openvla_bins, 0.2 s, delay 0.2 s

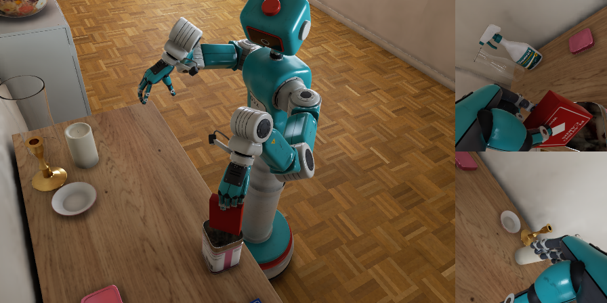R -170 -135 871, -7 71 70, -87 30 -39, 63, tips 10 -8 81, 14 69 82, 3 70 83, -8 70 80, -19 69 68. L -3 100 692, -7 71 70, 34 -64 69, 9, tips 10 -17 82, 10 -42 83, 4 -29 44, -6 -27 39, -14 -26 36. Camera 763, 7 -72 -70

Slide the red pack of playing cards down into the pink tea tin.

128 128 128 128 128 128 255 128 128 128 128 128 128 128 128 128 128 128 128 128 128 128 128 128 128 128 128 128 0 128 128 128 128 128 128 128 128 128 128 128 128 128 128 128
